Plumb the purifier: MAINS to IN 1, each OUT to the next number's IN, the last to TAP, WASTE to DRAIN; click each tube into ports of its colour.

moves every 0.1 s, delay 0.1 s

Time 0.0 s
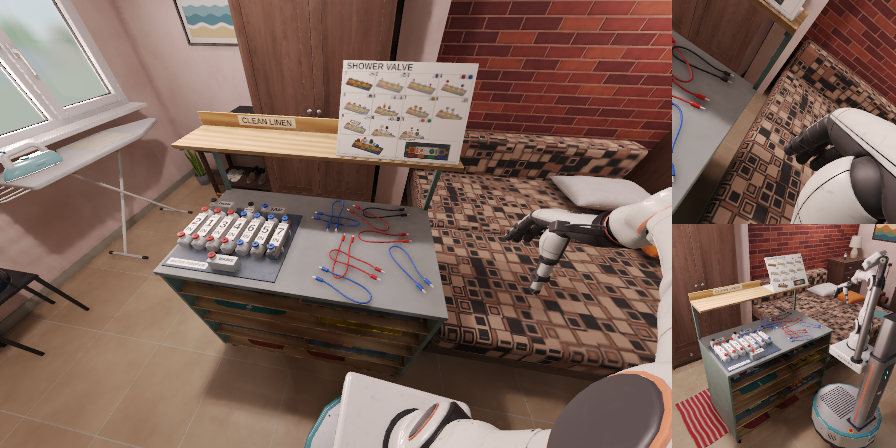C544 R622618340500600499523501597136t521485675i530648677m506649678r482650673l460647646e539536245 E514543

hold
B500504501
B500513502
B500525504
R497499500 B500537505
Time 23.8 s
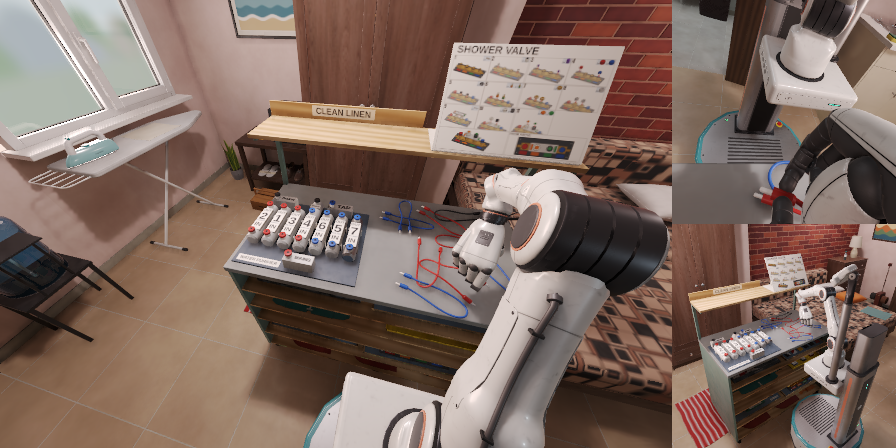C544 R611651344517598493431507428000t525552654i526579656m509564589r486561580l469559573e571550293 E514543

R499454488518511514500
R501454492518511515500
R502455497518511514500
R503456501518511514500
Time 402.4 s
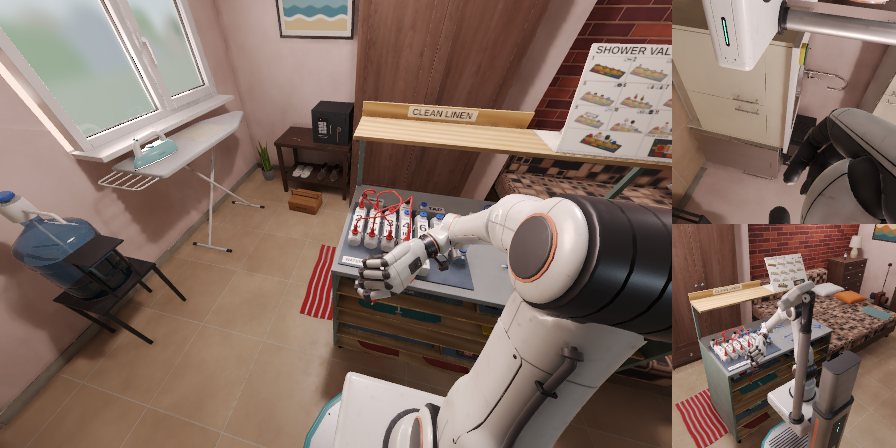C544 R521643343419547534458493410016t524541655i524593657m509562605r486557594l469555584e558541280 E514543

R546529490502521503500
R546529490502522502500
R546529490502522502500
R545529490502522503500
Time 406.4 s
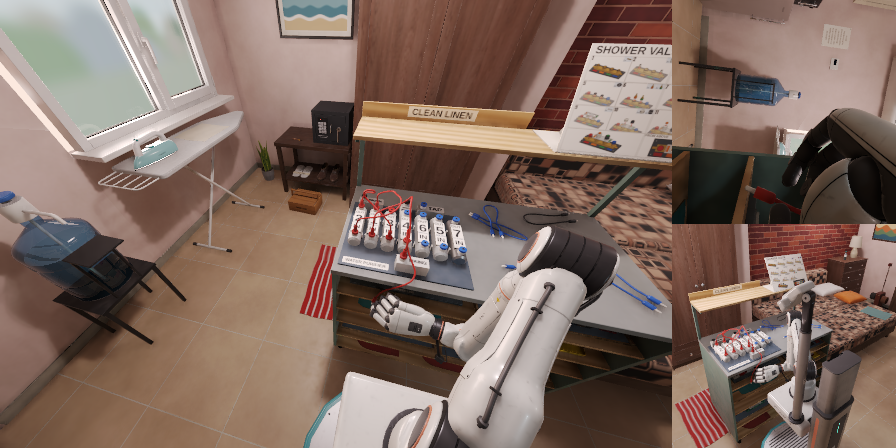C544 R544703356462540583409469473010t525544655i525590657m509561605r486557594l470556585e597580310 E514543

hold
hold
hold
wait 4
R499500500500497499500
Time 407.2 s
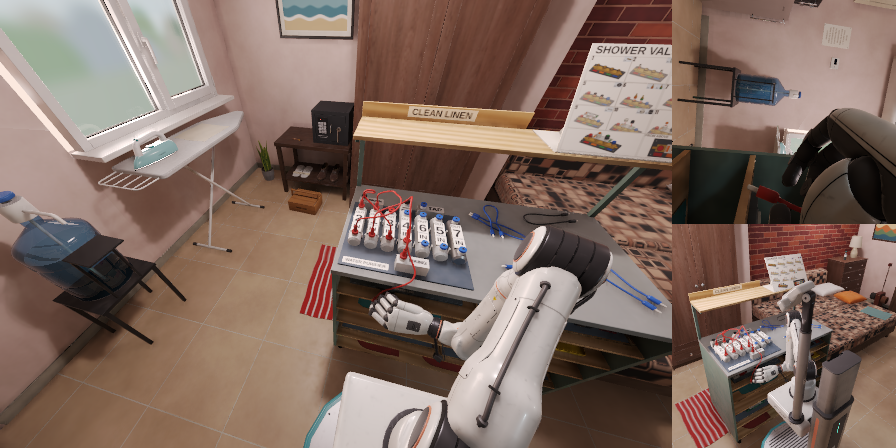C544 R544704356462540584409469473010t525544655i525590657m509561605r486557594l470556585e597580310 E514543

R498501501500494499500
R497501502501494499500
R496502502501495500500
R494503504500496500500
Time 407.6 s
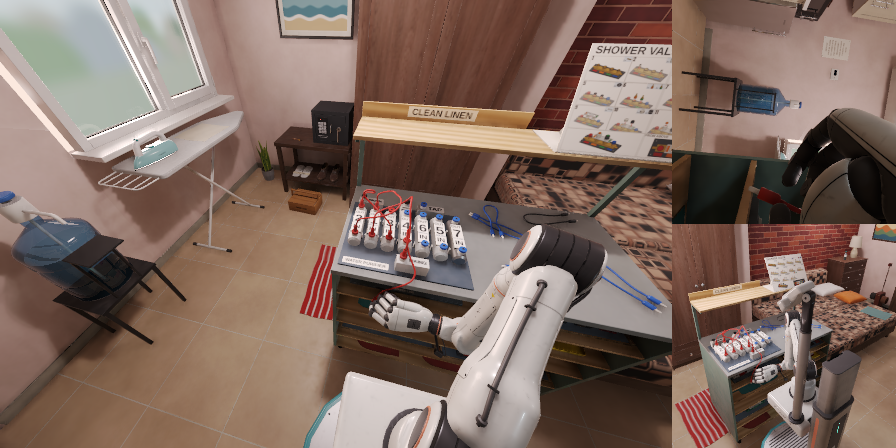C544 R542704357456540581411471466010t525544655i525590657m509561605r486557594l470556585e595581312 E514543

R492504506
R493504508
R494504508
R496503506
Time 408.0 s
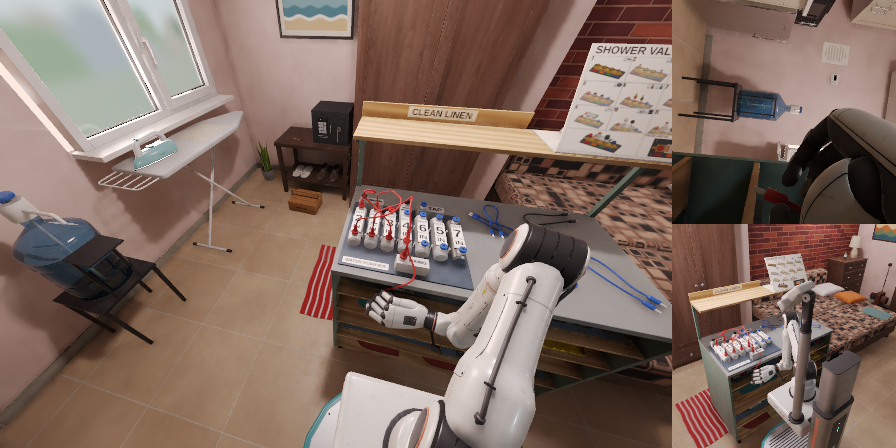C544 R539706360455540580411470464010t525544655i525590657m509561605r486557594l470556585e593583315 E514543

R497502505
hold
hold
hold
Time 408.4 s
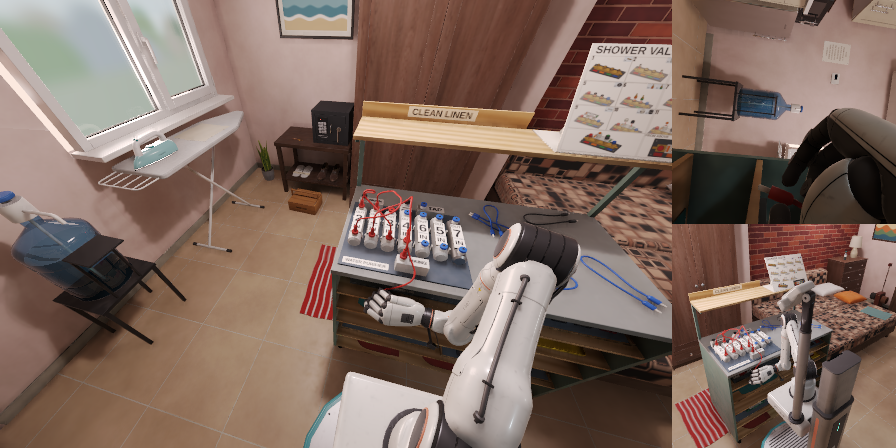C544 R539707361455540580411471464010t525544655i525590657m509561605r486557594l470556585e592584316 E514543

hold
R500499501
R499500502
hold
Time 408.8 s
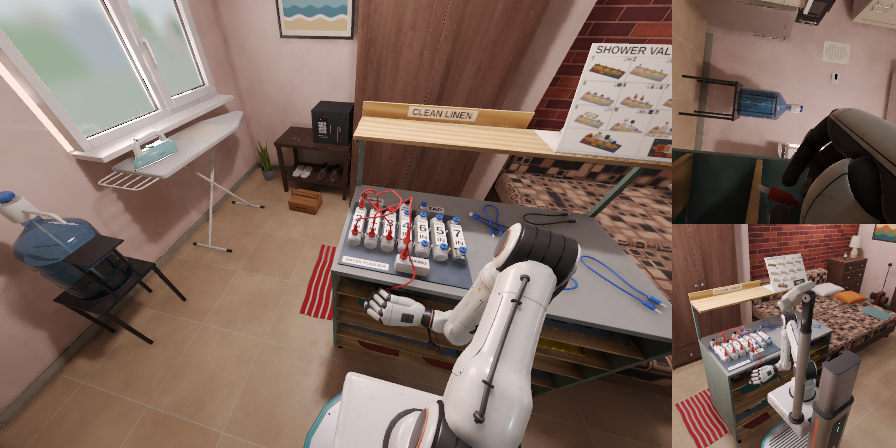C544 R539707362455540580411471464010t525544655i525590657m509561605r486557594l470556585e592584317 E514543

hold
hold
Rt500505500i500495500
hold
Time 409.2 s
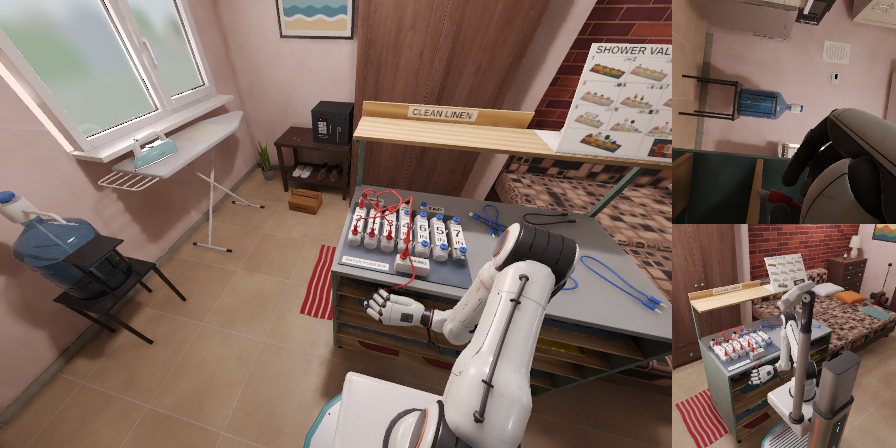C544 R538707362455540580411471465010t525544655i525590657m509561605r486557594l470556585e592584317 E514543

R500499500i501494500
Rt500503500i501494500
Ri501494500
R500499499t500502500i501494500
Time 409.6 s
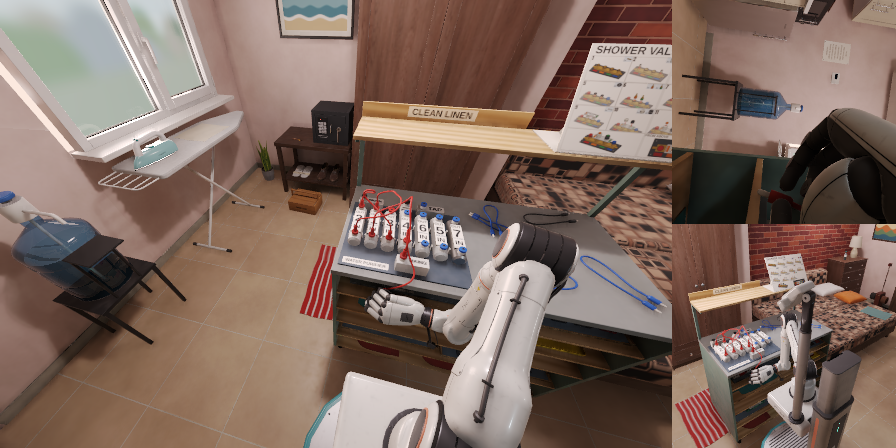C544 R539707362455540580411471465000t525550655i526581657m509561605r486557594l470556585e592584317 E514543

Rt500503500i501494500
Rt500499500i500499499
Rt500504498i500495497m500500499r500500499l501500499
Rt501509496i501491495m500500496r500500496l501500496
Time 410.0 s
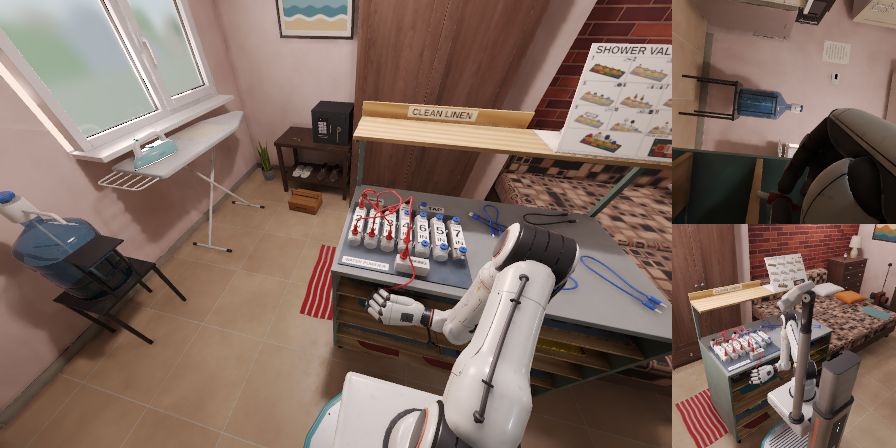C544 R539707362455540580411471465000t524549655i526579657m509561605r486557594l470556585e592584317 E514543

Rt501513495i502488494m500500495
Rm500500495r500500496l501501496
Rm500500495r500500496l501501496
Rt502513494m500500496r500500496
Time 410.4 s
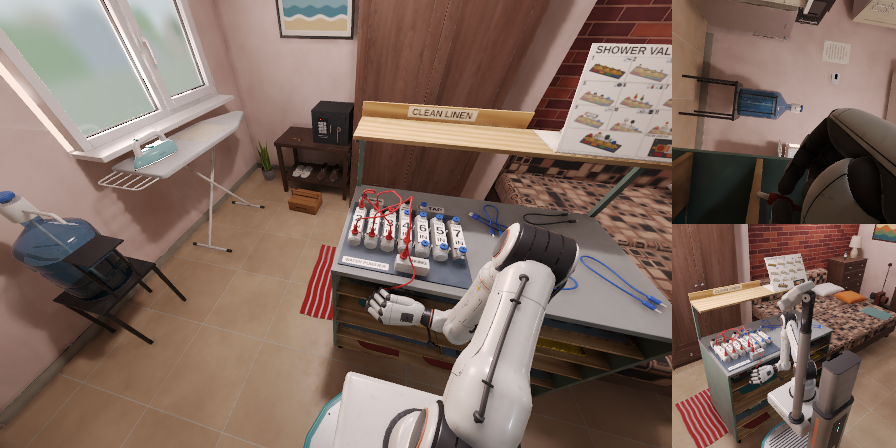C544 R539707362455540580411471465000t524549656i526578658m509562599r486557588l470556579e592584317 E514543

Rm500500496r500501496l500501497
Rm500500496r499501496l500501497
hold
Rt501507497i501493497m500500499r500500499
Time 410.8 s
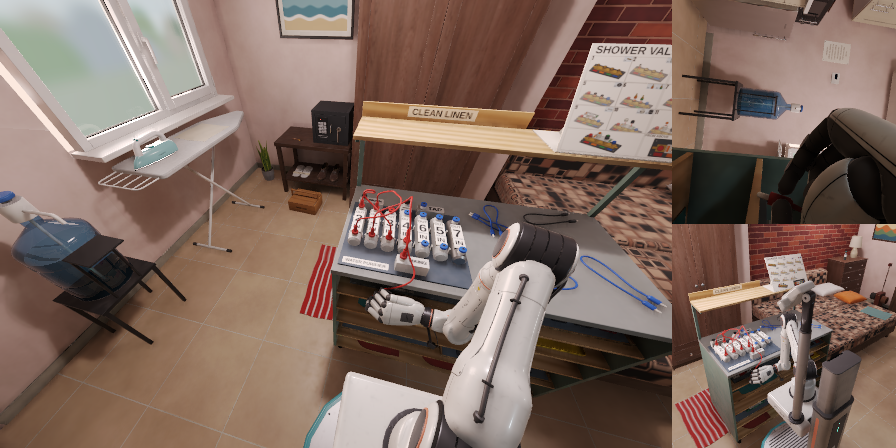C544 R539707362455540580411471465000t524549656i526578658m509562594r486558584l470558576e592584317 E514543

Rt500501500i500499500m500500502r501500502l500499502
Rt500499500i500501500
Rt500498500i500502500
Rt500497500i500503500l501500500
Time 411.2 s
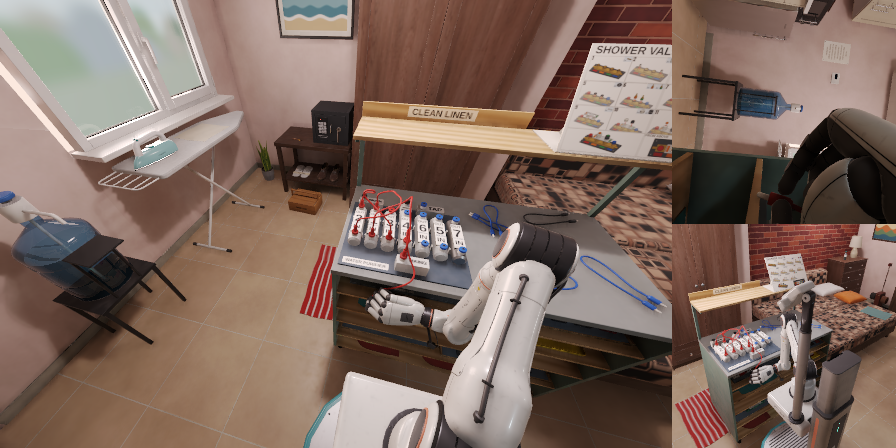C544 R539707362455540580411471465000t523549656i526579658m509562595r487558585l470557577e592584317 E514543

Rt500494499i499508499m500500503r499499503l501500502
Rt501494499i499510499m500498505r499501505l501498504
Rt501497499m500498505r499501505
Rm499501506r499501504l500499503
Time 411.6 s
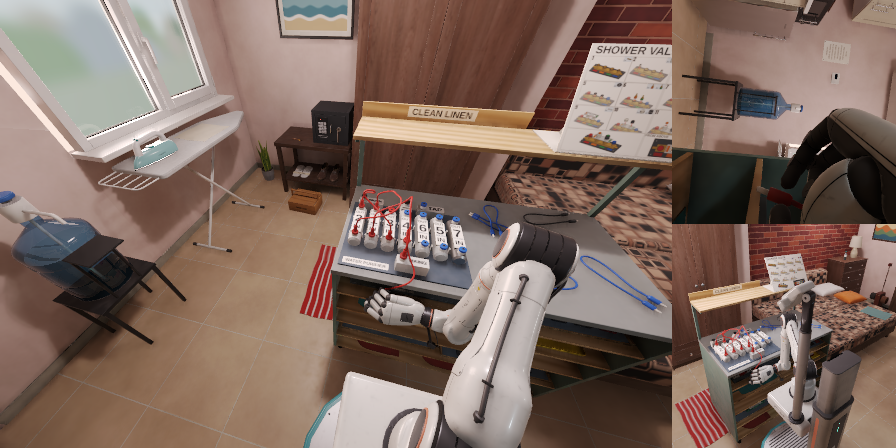C544 R539707362455540580411471465010t524543655i525588657m509560599r486557589l470556580e592584317 E514543

Rm499502505r500500503l500500502
Rl500500502
Rr500499502l500500502
Rm500500501
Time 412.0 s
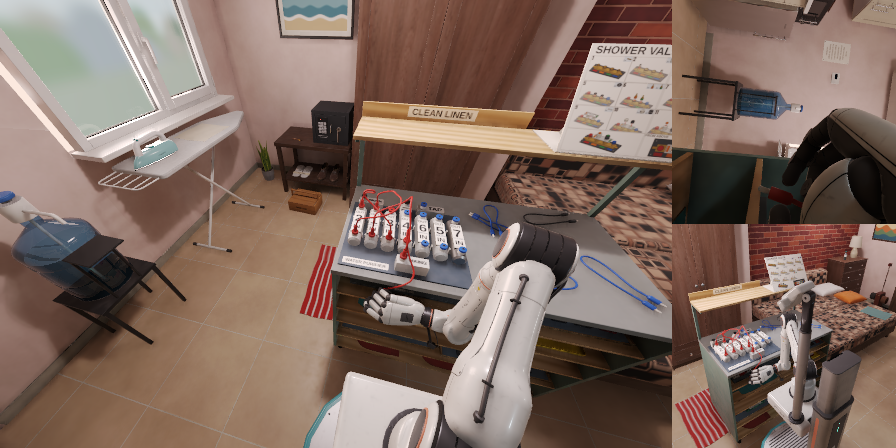C544 R539707362455540580411471465012t524543655i525590657m508562605r486558593l470555584e592584317 E514543

hold
R501498498
R504494495
R506491492
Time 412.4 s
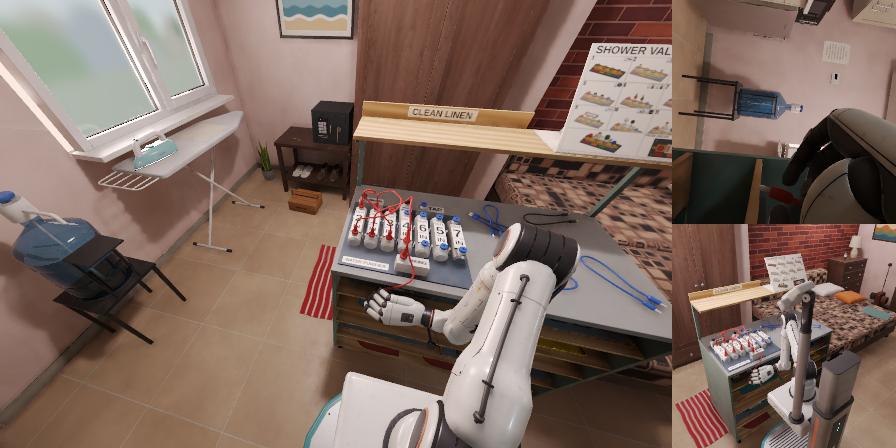C544 R539706361455540580411471464011t524543655i525590657m509561605r486557594l469555584e592583316 E514543

R506490491
R506490492
R506490492
R506492493
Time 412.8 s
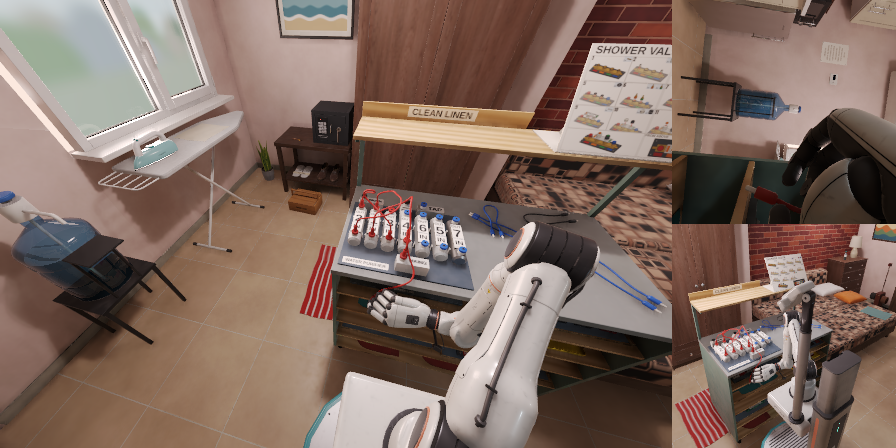C544 R542702358455540580411471465011t524543655i525590657m509561605r486557594l469555584e594579312 E514543

hold
hold
R499499500
hold
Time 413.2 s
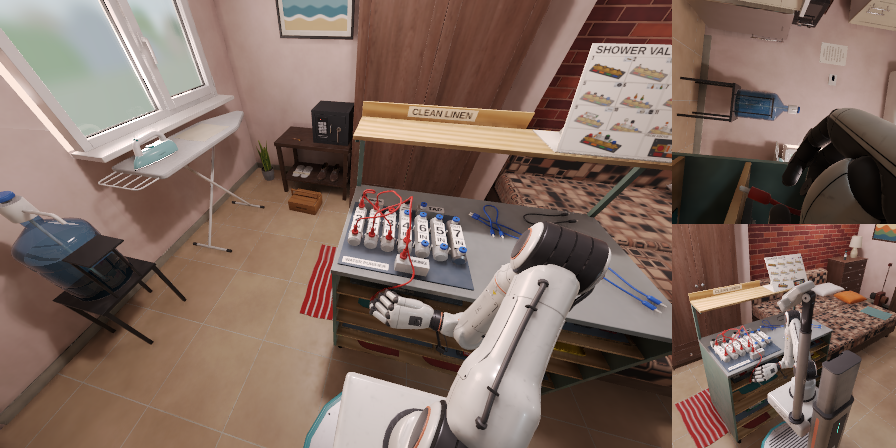C544 R543701357455540580411471465011t524543655i525590657m509561605r486557594l469555584e594578311 E514543

R499500500500502500500
R497502500498506499500
R495503500497509498500
R494502501497510498500
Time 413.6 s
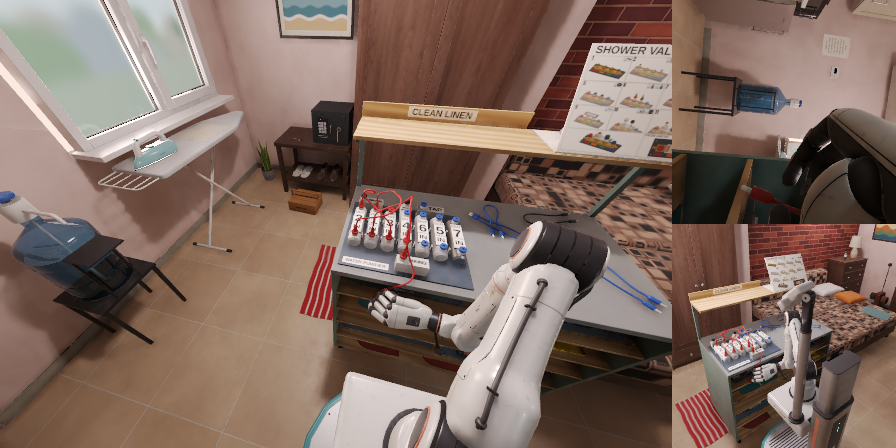C544 R542702357462543582408471472011t524543655i525590657m509561605r486557594l469555584e593577311 E514543

R494502501497510498500
R494503501497510498500
R494504502498508498500
R494506504
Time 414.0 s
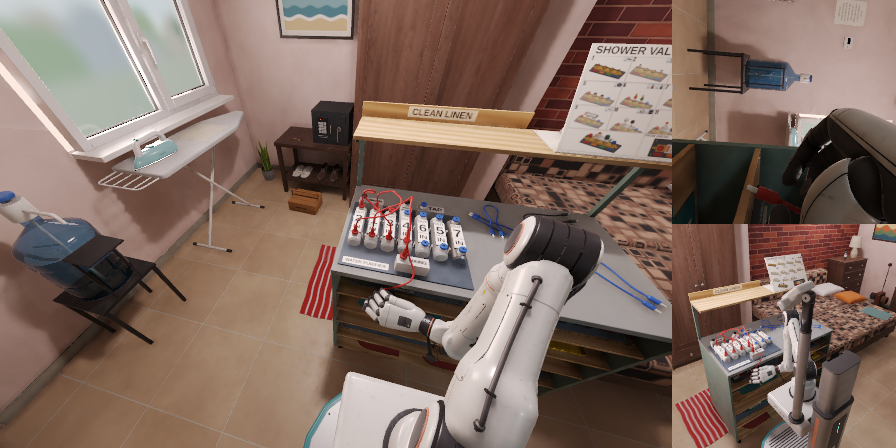C544 R540704359475547585405473487011t524543655i525590657m509561605r486557594l469555584e589575312 E514543

R494507506
R496506508
R497504508
R498503507
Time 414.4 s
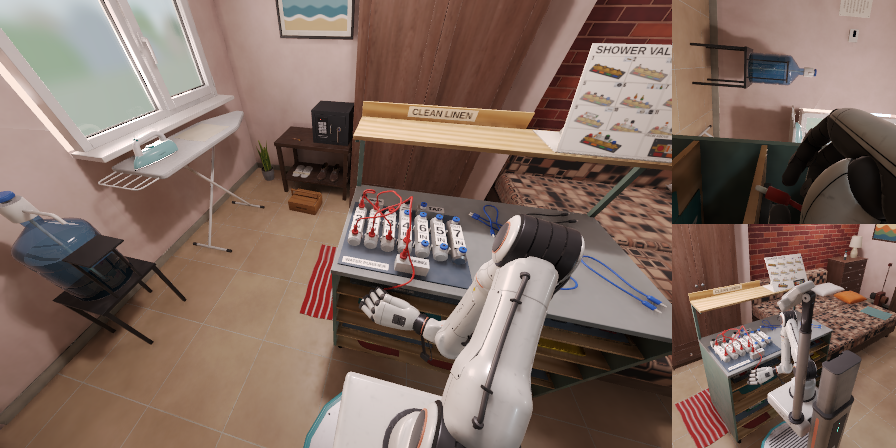C544 R538707362475547585405473487011t524543655i525590657m509561605r486557594l469555584e588578315 E514543

R498501504
hold
hold
R501500499
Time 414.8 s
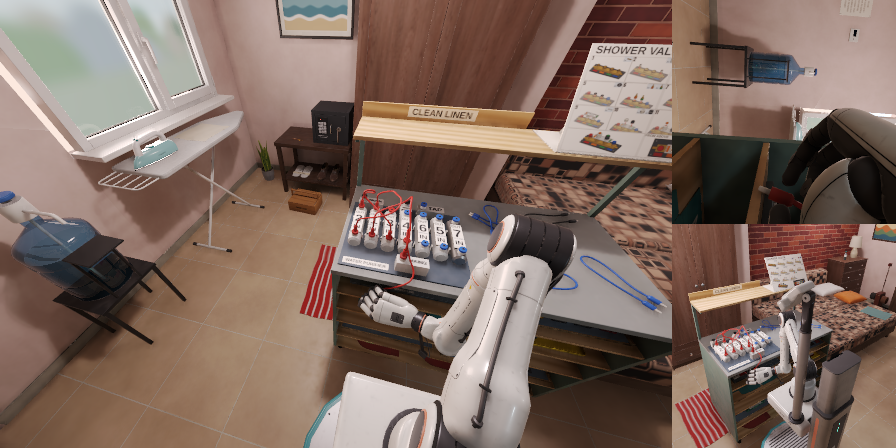C544 R538707363475547585405473487011t524543655i525590657m509561605r486557594l469555584e586578316 E514543

hold
hold
R500499500
R500498502
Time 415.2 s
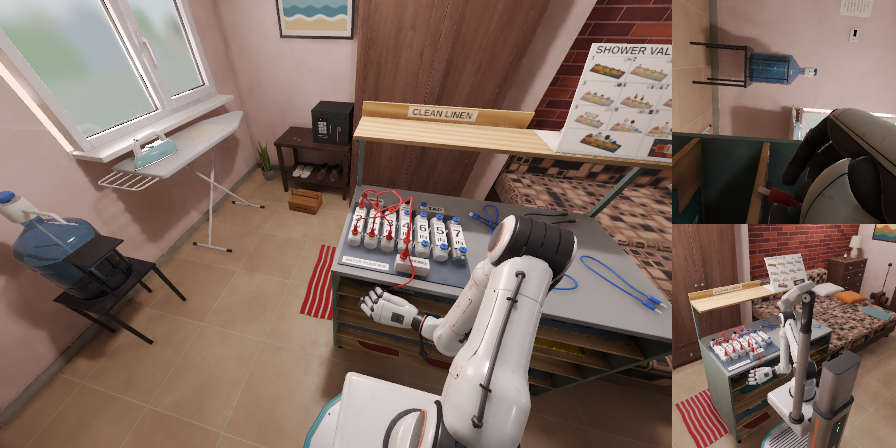C544 R538708363475547585405473487011t524543655i525590657m509561605r486557594l469555584e587579316 E514543

hold
R500499501
hold
hold
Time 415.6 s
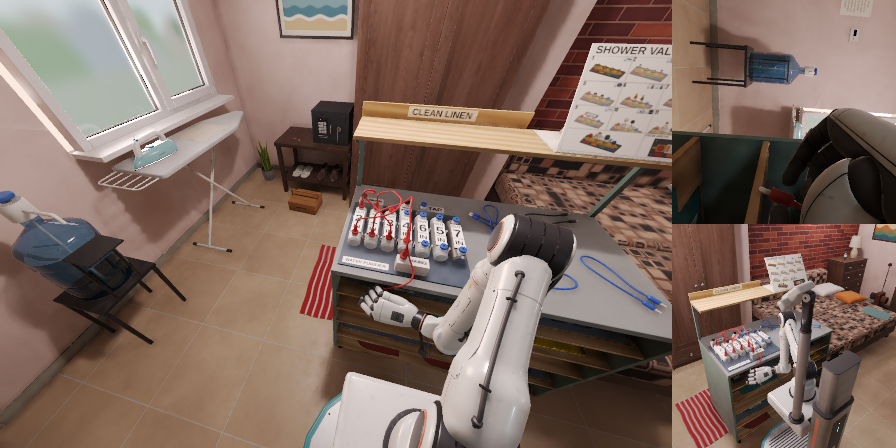C544 R538707364475547585405473487011t524543655i525590657m509561605r486557594l469555584e586578316 E514543

Ri500499500
Rt500505500i500494500
hold
Ri500494500
Rt500503500i501494500
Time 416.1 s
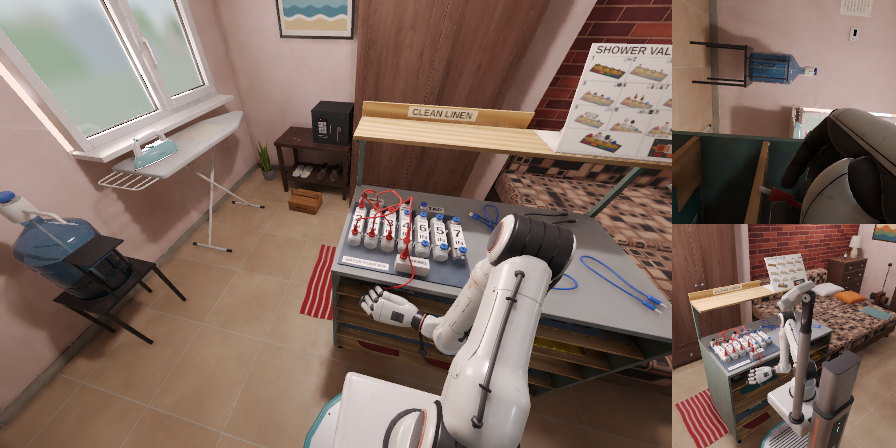C544 R538707364475547585405473487004t524547655i525585657m509561605r486557594l469555584e586578316 E514543

Ri501494500
Rt500503500i501494499
Rt500503500i500494499
Rt500504500i500494500
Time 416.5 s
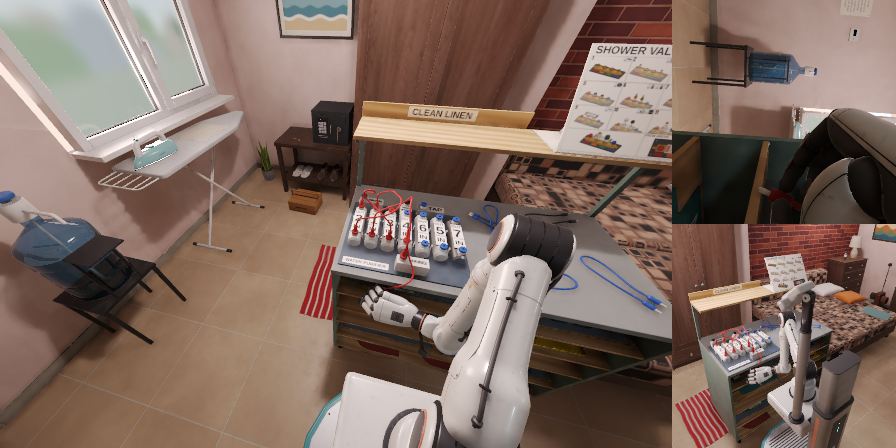C544 R538707364475547585405473487000t524550655i526579657m509561605r486557594l469555584e586578316 E514543

Rt500503498i500496498
Rt500505498i501494497m500501497r500501497l501501498
Rt501506497i502493496m500500496r500500496l501501497
Rt501507497m500500495r500500496l501501496
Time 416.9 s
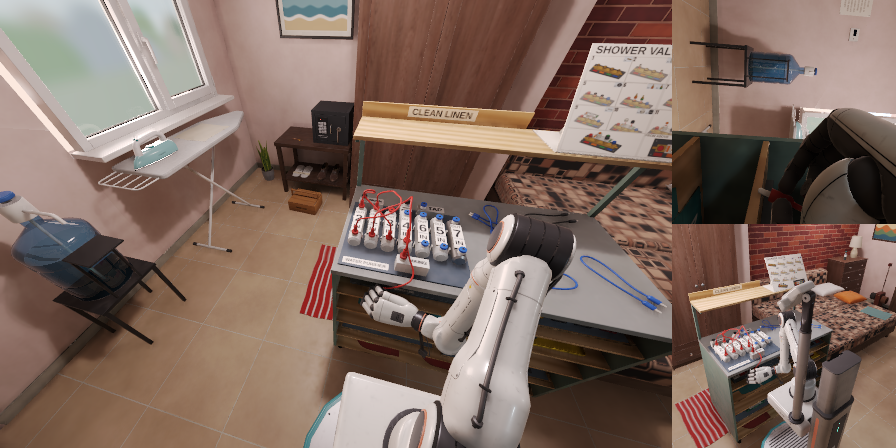C544 R538707364475547585405473487000t524550655i526578658m509562603r486557592l470556583e586578316 E514543

Ri501492496m500500495r500500496l501501496
Ri501493497m500500496r500500496l501501497
Rm500500496r500501496l501501497
Rt501503498i501497498m500500499r500500499l500500499
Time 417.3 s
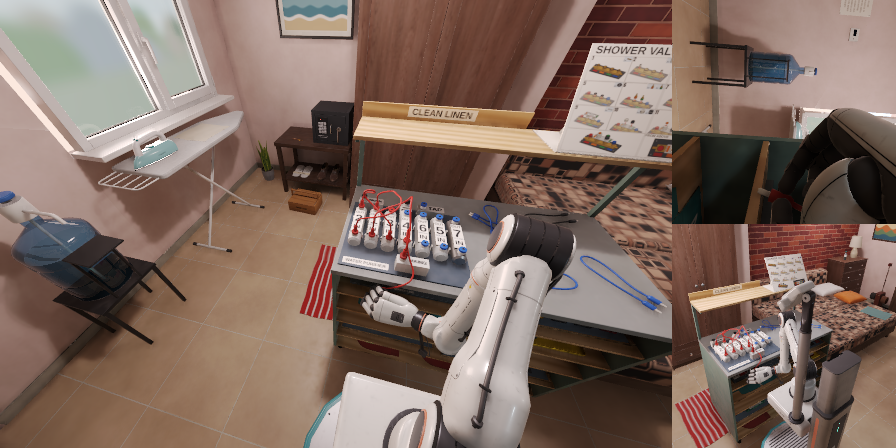C544 R538707364475547585405473487000t524550655i527578658m509562597r486557587l470557578e586578316 E514543

Rt499500500i500500499m500500502r500500502l500499502
Rt500499500i500501500
Rt500498500i500502500
Rt500497500i499503500
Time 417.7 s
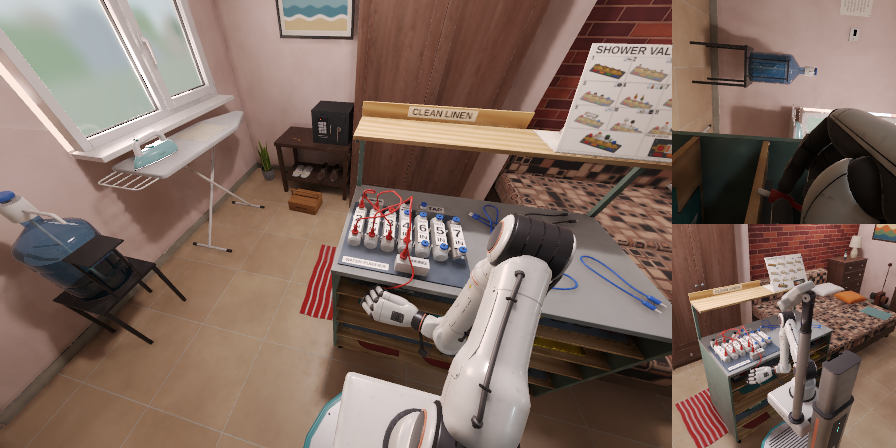C544 R538707364475547585405473487000t524549655i527579658m509562598r486557588l470556580e586578316 E514543

Rt500497500i499503500
Rt500493500i498510500m500500503r500500502l500500502
Rt500495499i499509499r500500503
Rt500498499i499506499m500500503l500500502
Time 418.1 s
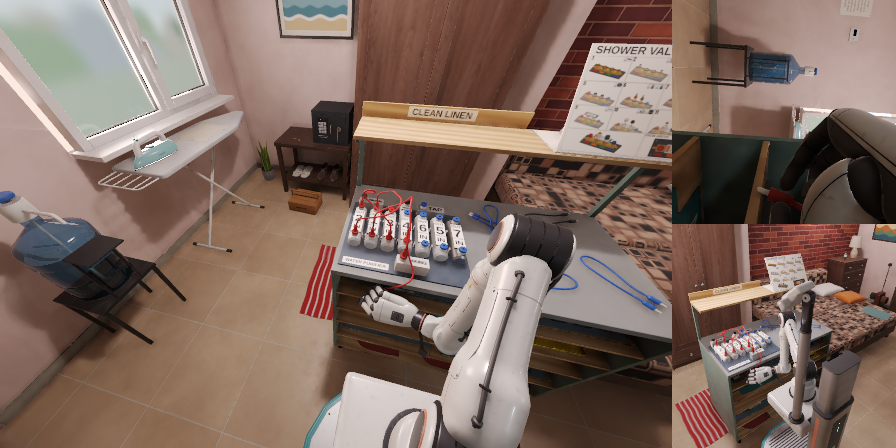C544 R538707364475547585405473487009t524544655i525586658m509562600r486557590l470556581e586578316 E514543

Rm500500503r500500503l500500502
Rm500500503l500500502
Rm500500503
R500499497502503500500l501499502
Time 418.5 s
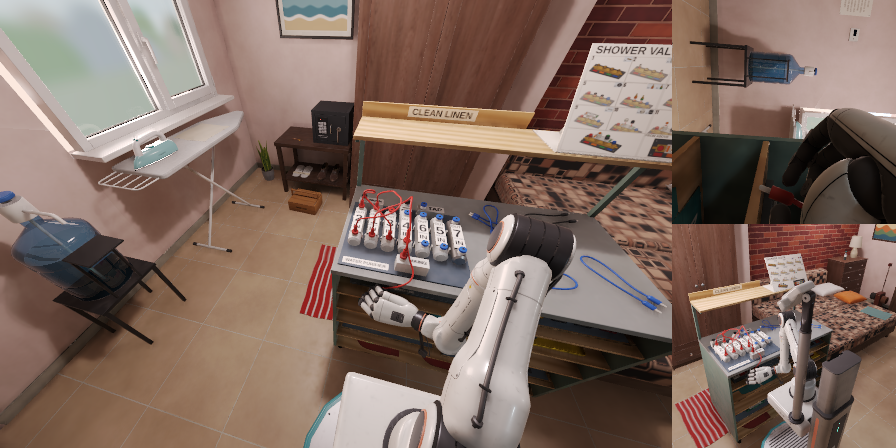C544 R538707364475547585405473487011t524543654i525590657m509561604r486557593l469556583e586578316 E514543

R500497494507508500500
R500498492510511499500
R499501494511512499500
R498503498509510499500
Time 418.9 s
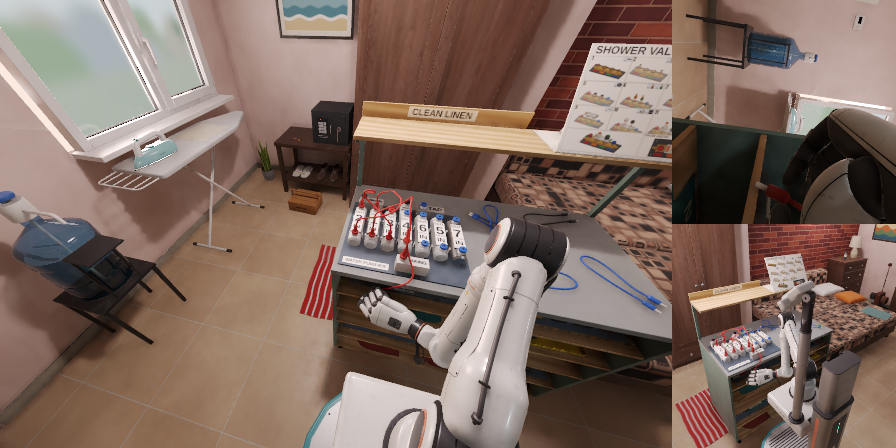C544 R538706363488537592403475498011t524543654i525590657m509561605r486557593l470555585e587585320 E514543

R499503502
R499502503
R500500502
hold
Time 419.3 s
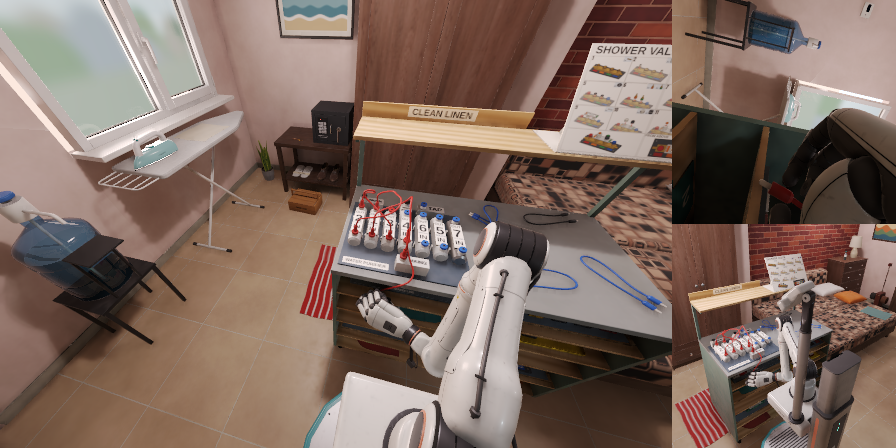C544 R538707364492533594403475501011t524543654i525590657m509561605r486557593l470555585e586588322 E514543

hold
Rt500505501i500495500
hold
Ri501495500
Rt501503500i501494500
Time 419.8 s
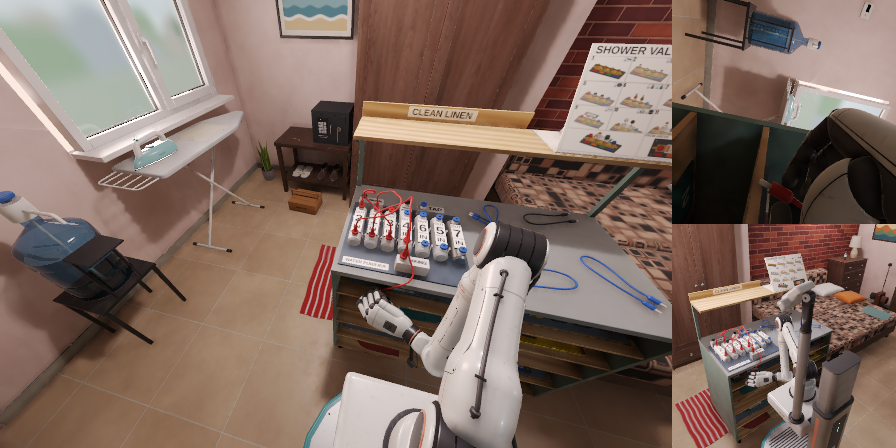C544 R538707364492533594403475501006t524547655i525587657m509561605r486557593l470555585e586588322 E514543

Rt500502500
Rt500503500i500494500
Rt500499499i500499499
Rt501503497i501496497m500500498r500500499l500501498
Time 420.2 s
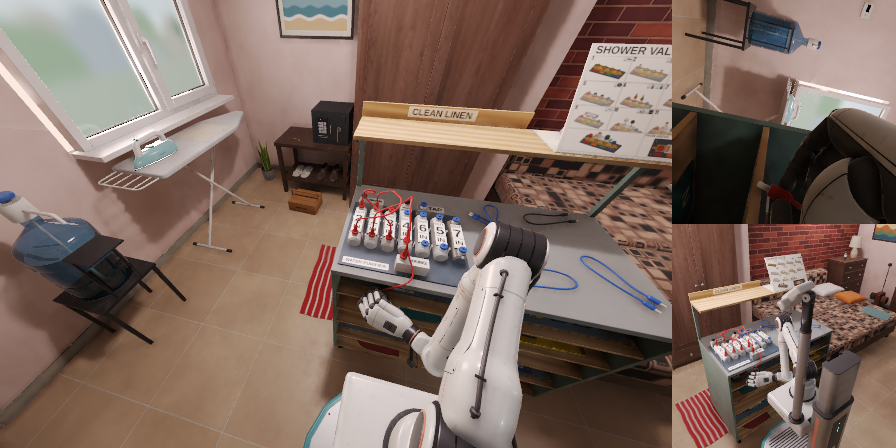C544 R538707364492533594403475501001t524549656i525581658m509561605r486557593l470555585e586588322 E514543

Rt501507495i501493495m500500495r500500496l501500496
Rt501510495i501491495l501501496
Rm500500495r500500496l501501496
Rt501509497i502491496m500500496r499500496l501501496
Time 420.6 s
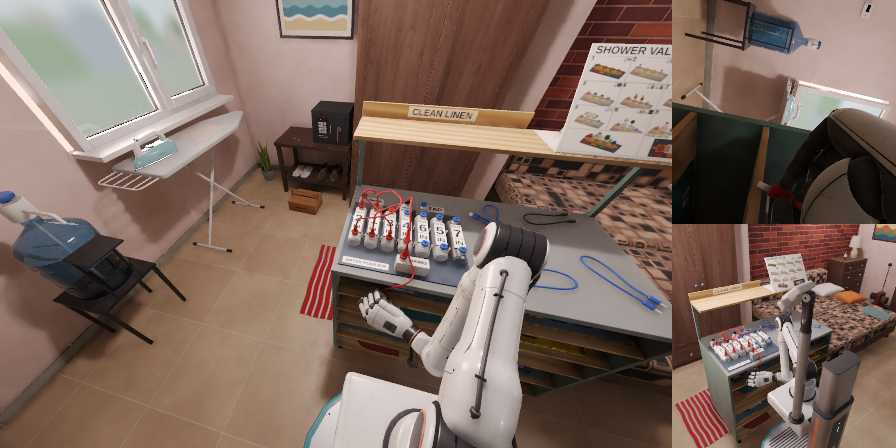C544 R538707364492533594403475501000t524550653i526580655m509562600r486557590l470556581e586588322 E514543

Rm500500496r499500496
Rm500500496r500501496l500501497
Rm500500496r500501496l500501497
R502499496500500499500t502516493i502485492m500500496l500501497
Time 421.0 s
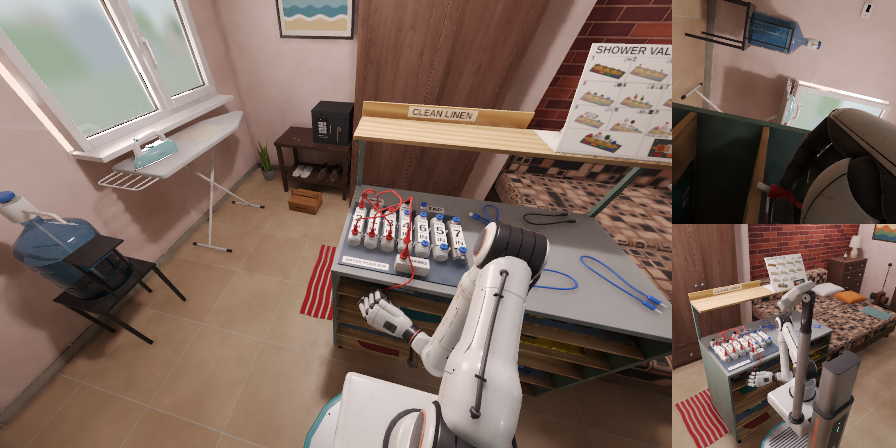C544 R538707364492533594403475501000t524551654i527580656m509562595r486557585l470557577e586588322 E514543

R506498489500499498500t503524488i504478487m500501497r499501497
R511496480500497497500t504524487i505478486m500501497l500501498
R516494473500496496500t504525487i505477486m500502498r500502498
R525491471499495494500m500501498r500502498l500501498
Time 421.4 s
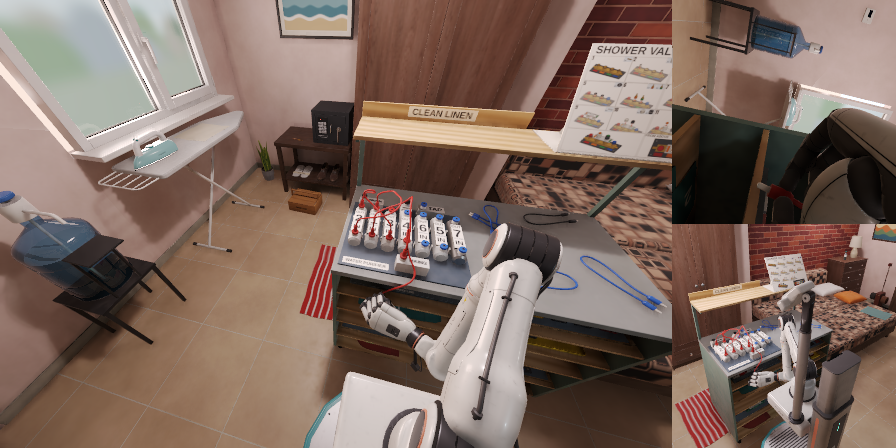C544 R542706358491533594402479498000t524552653i526579656m509563591r486558581l469558574e595585315 E514543

R534487471498493492500
R542483473498492490500i505476486r499502499
R546481475497492488500
R546481478496492487500
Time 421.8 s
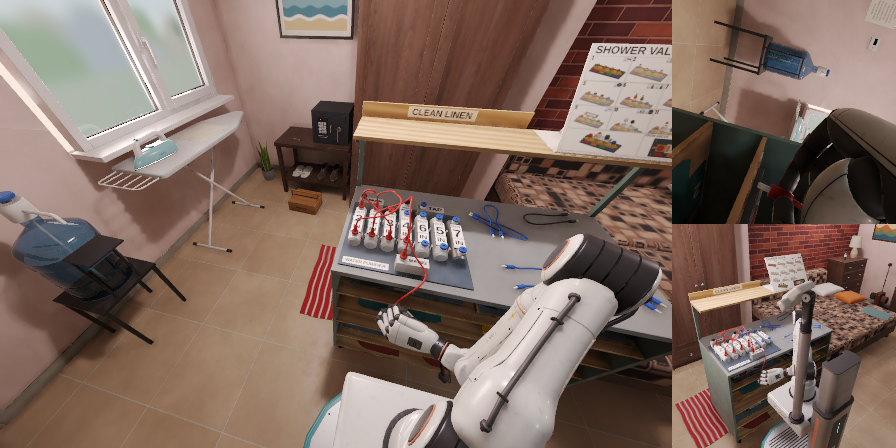C544 R556700346485535592401491488000t524552654i526579656m509563589r486561580l469559572e603570293 E514543

R547480479496492487500
R546476480496492487500
R544472482496491487500
R538465485496492488500
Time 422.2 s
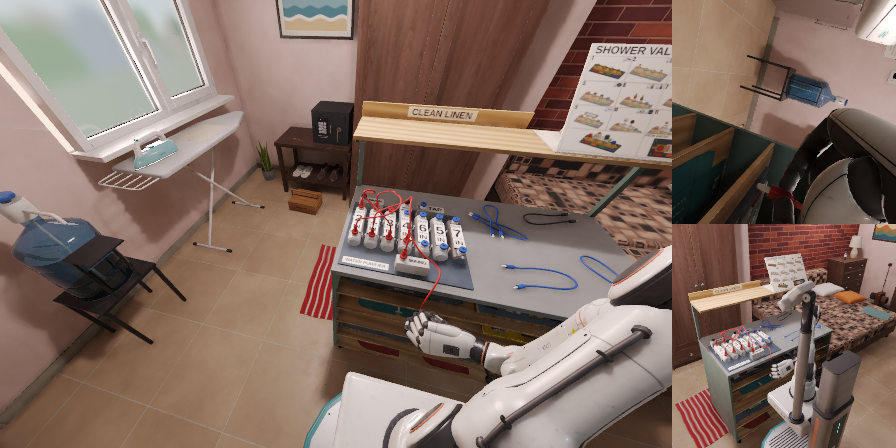C544 R576691336481543588403509476000t524552654i526579657m509563589r485561580l469559572e596554277 E514543

R531457489498495491500
R522450493499497493500
R516446496499497494500
R512444499499497494500
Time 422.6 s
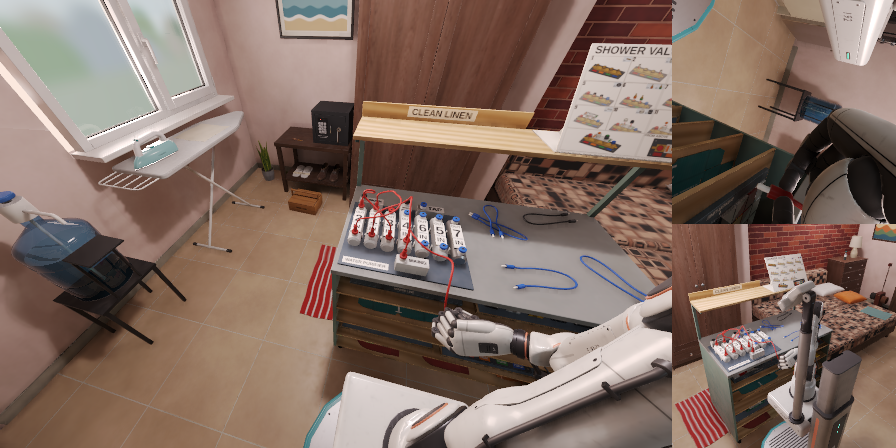C544 R587676332481548586407519469000t524552654i526579657m509563589r485561580l469559572e582545268 E514543

R511444503500497495500
R510445509500497496500
R510447516500497497500
R510449524499497499500
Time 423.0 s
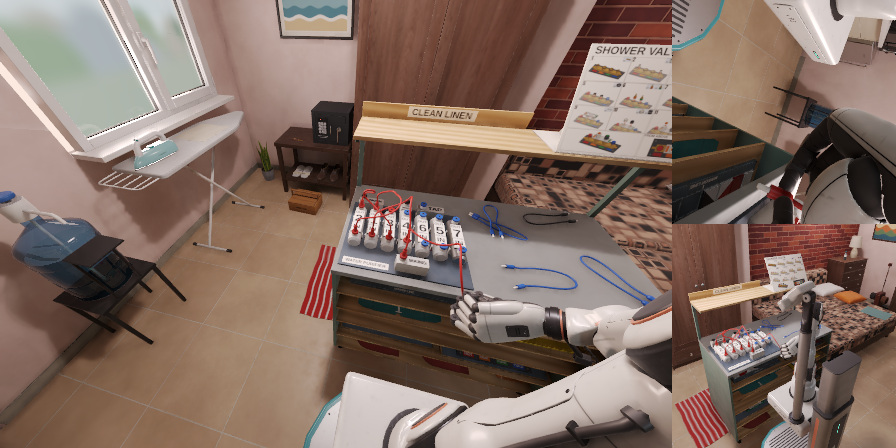C544 R593653332482551584410526465000t524552654i526579657m509563589r485561580l469559572e564537259 E514543

R509452531499497501500
R509455536499497501500
R508457538499498502500
R508458539499498502500
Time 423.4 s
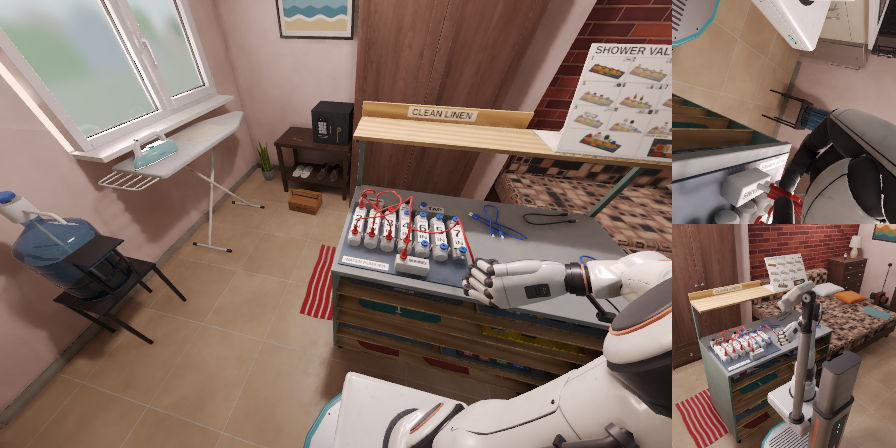C544 R597631346479554581412526460000t524552654i526579657m509563589r485561580l469559572e561537260 E514543

R508459541500497502500
R508464543500497502500
R507469547500498502500
R507478550500499503500
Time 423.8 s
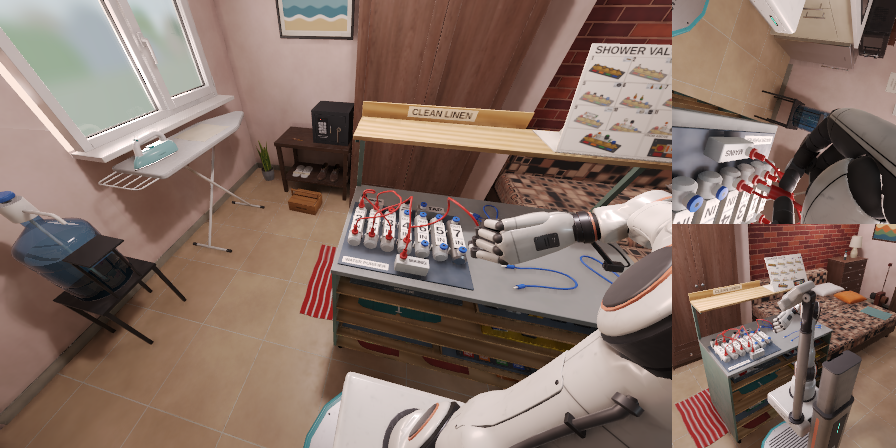C544 R601616361475556579413522456000t524552654i526579657m509563589r485561580l469559572e566539266 E514543

R506487553500499504500
R506496555500499505500
R505503556500499505500
R504507556500500505500
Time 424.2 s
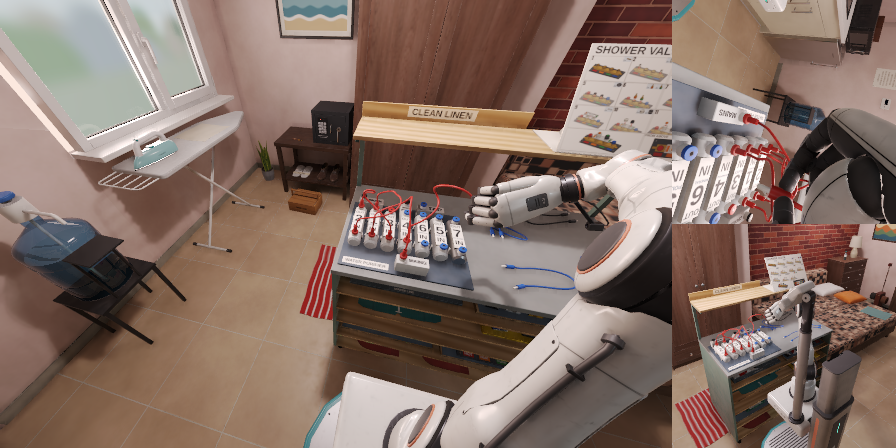C544 R603611384469557576413516453000t524552654i526579657m509563589r485561580l469559572e577546281 E514543

R503510554501500505500t505524487i505476484r500500499
R501515553501500505500
R498522550501500505500
R494529544501499506500
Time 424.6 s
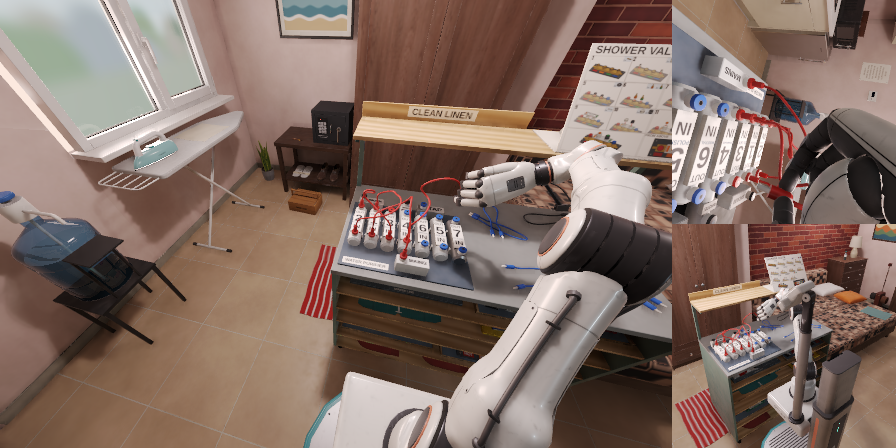C544 R605616407464557574413508451000t524552654i526579657m509563589r485561579l469559572e589563300 E514543

R491537538501499506500
R486542533500500507500
R482542530500500507500
R473536526500500506500
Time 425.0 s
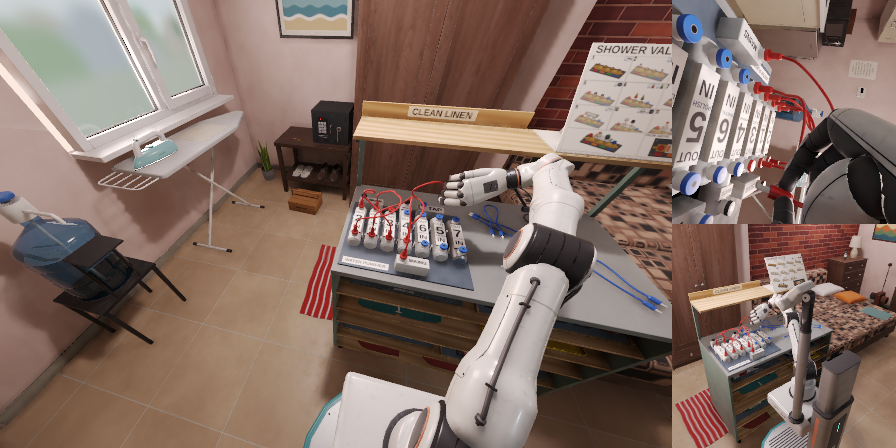C544 R601631424457555571414500449000t524552654i526579657m509563589r486561579l469559572e594584314 E514543

R461525522501500504500
R450512518501500502500
R445505515500501501500
R447502511
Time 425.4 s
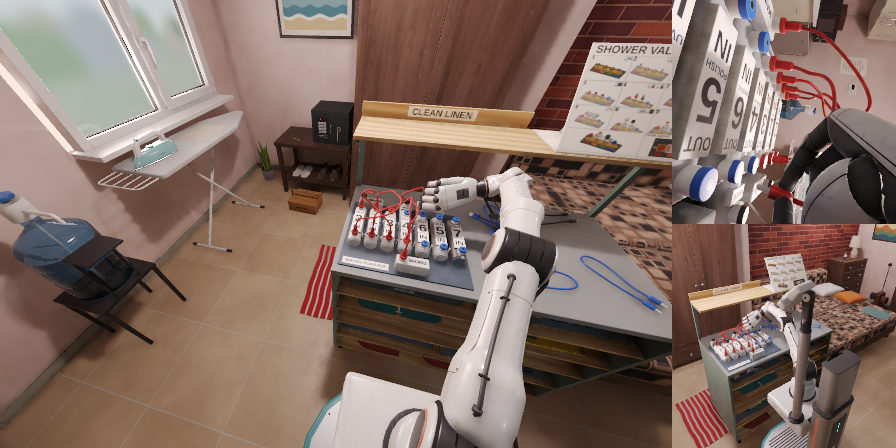C544 R583643434453553570415494448000t524552654i526579657m509563589r486561579l469559572e587588321 E514543

R452501508
R459501505
R467501504
R475501502500499501500
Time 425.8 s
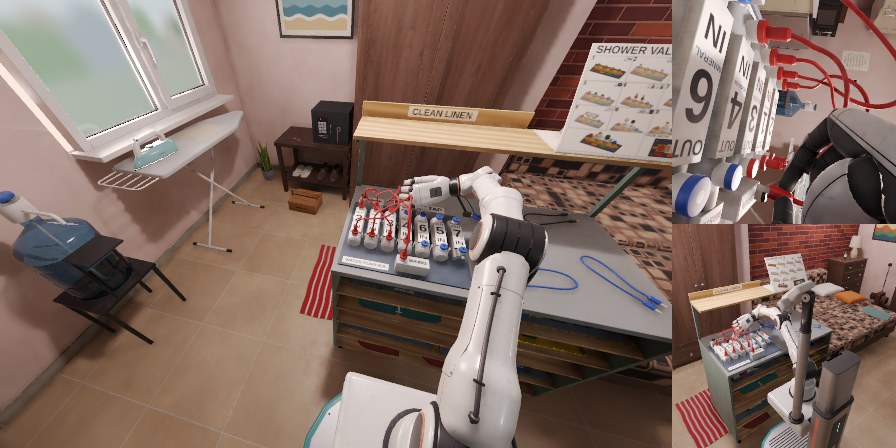C544 R564644438453553571414494449000t524552654i526579657m509563589r486561579l469559572e579580321 E514543

R480500501
R487500501
hold
hold
